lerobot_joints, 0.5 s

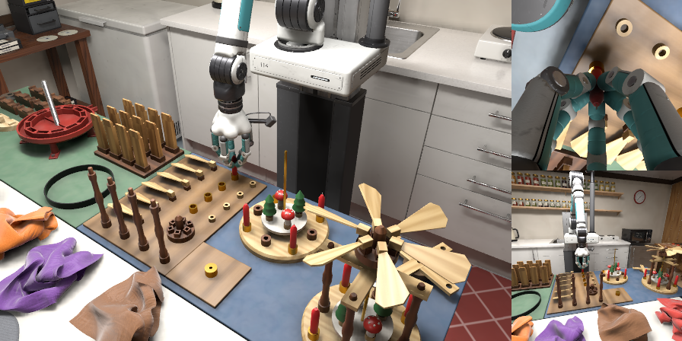R joints -4 23 135 0 20 28, 440 26 909, 0 0 -100, 91 -41 0, 13, tips 0 -15 147, 14 -4 147, 9 12 147, -8 11 147, -14 -5 147. Torso joints 753. Base. Camera 1142 616 1509, -66 -49 -57, -58 81 -2
{"j1.pos": -3.9, "j2.pos": 23.1, "j3.pos": 135.4, "j4.pos": 0.4, "j5.pos": 20.4, "j6.pos": 27.8, "grip.pos": 8, "thumb_x.pos": 0.0, "thumb_y.pos": -15.1, "thumb_z.pos": 146.7, "index_x.pos": 14.0, "index_y.pos": -4.4, "index_z.pos": 147.1, "middle_x.pos": 8.8, "middle_y.pos": 11.9, "middle_z.pos": 147.1, "ring_x.pos": -7.8, "ring_y.pos": 11.0, "ring_z.pos": 146.9, "little_x.pos": -13.9, "little_y.pos": -4.5, "little_z.pos": 147.2, "t1.pos": 752.6, "forward.pos": 0.0, "left.pos": 0.0, "turn_left.pos": 0.0}

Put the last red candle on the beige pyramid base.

{"j1.pos": -3.9, "j2.pos": 23.1, "j3.pos": 135.4, "j4.pos": 0.4, "j5.pos": 20.4, "j6.pos": 27.8, "grip.pos": 0, "thumb_x.pos": 0.0, "thumb_y.pos": 5.4, "thumb_z.pos": 133.7, "index_x.pos": -13.8, "index_y.pos": 4.2, "index_z.pos": 126.8, "middle_x.pos": -8.4, "middle_y.pos": -12.3, "middle_z.pos": 126.3, "ring_x.pos": 9.2, "ring_y.pos": -13.1, "ring_z.pos": 126.6, "little_x.pos": 14.6, "little_y.pos": 5.1, "little_z.pos": 126.4, "t1.pos": 752.6, "forward.pos": 0.0, "left.pos": 0.0, "turn_left.pos": 0.0}
